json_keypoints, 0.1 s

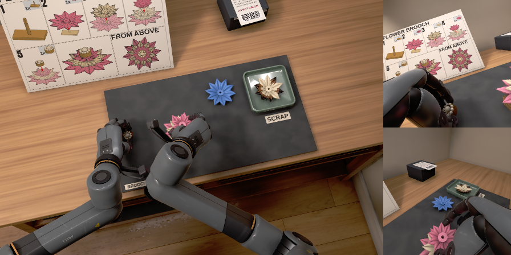R 550 -53 90, 44 26 -86, 40 -92 -7, 26, tips 17 17 123, 26 75 125, 6 44 67, -13 41 60. L 558 99 43, 35 -30 -89, -93 -23 -29, 19, tips 16 -28 123, 25 -64 125, 6 -63 124, -13 -41 61. Camera 128 -9 1280, 33 -5 -94, -12 -99 1
{"right": {"points": [497.6, -83.6, 193.1, 541.3, -32.0, 91.3, 559.4, -73.8, 88.2], "thumb": [16.8, 17.4, 123.4], "index": [26.1, 75.0, 124.8], "middle": [5.6, 43.9, 67.3], "ring": [-13.3, 41.1, 59.9]}, "left": {"points": [515.7, 134.4, 149.8, 540.1, 94.1, 37.7, 576.3, 103.0, 49.1], "thumb": [16.3, -28.0, 123.4], "index": [25.0, -63.8, 124.9], "middle": [5.6, -63.3, 124.3], "ring": [-13.3, -41.5, 60.5]}}

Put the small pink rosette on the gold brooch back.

{"right": {"points": [493.8, -83.2, 184.9, 540.4, -38.4, 82.7, 552.6, -66.4, 80.5], "thumb": [17.7, 22.8, 122.7], "index": [26.1, 69.4, 123.9], "middle": [5.6, 43.9, 67.2], "ring": [-13.2, 41.2, 59.8]}, "left": {"points": [515.5, 134.2, 150.0, 547.1, 95.7, 40.2, 569.0, 101.1, 47.1], "thumb": [16.7, -31.5, 122.6], "index": [25.1, -61.6, 124.0], "middle": [5.6, -62.3, 123.9], "ring": [-13.3, -41.5, 60.2]}}
